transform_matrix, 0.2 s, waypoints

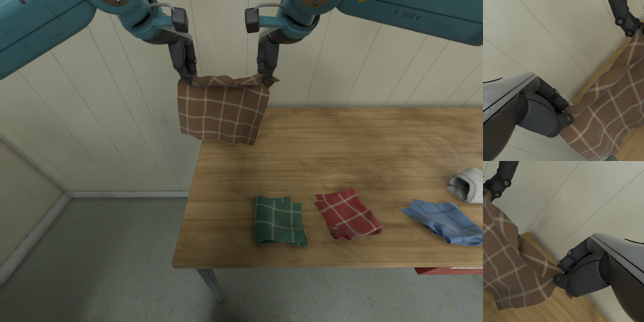R 643 -59 1073, 18 3 -98, 97 18 18, 0, tips 16 45 122, 22 56 125, 4 57 125. L 642 126 1072, 17 -3 -99, -97 17 -17, 0, tips 16 -45 122, 21 -57 126, 4 -55 124. Base. Head 0 45. Camera 210 0 1227, 71 0 -71, 0 -100 0
right matrix: -0.179 0.968 0.177 0.643 0.984 0.176 0.031 -0.059 -0.001 0.179 -0.984 1.073; gripper: 0.000; thumb: 0.016 0.045 0.122; index: 0.022 0.056 0.125; middle: 0.004 0.057 0.125
left matrix: -0.170 -0.971 0.168 0.642 -0.985 0.167 -0.032 0.126 0.003 -0.170 -0.985 1.072; gripper: 0.000; thumb: 0.016 -0.045 0.122; index: 0.021 -0.057 0.126; middle: 0.004 -0.055 0.124
base: 0.000 0.000 0.000
head: 0.000 0.784

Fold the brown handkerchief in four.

right thumb: 0.020 0.075 0.105; index: 0.020 0.033 0.113; middle: 0.005 0.045 0.119
left matrix: -0.170 -0.971 0.167 0.642 -0.985 0.167 -0.032 0.126 0.003 -0.170 -0.985 1.072; thumb: 0.020 -0.073 0.106; index: 0.020 -0.031 0.113; middle: 0.005 -0.044 0.119
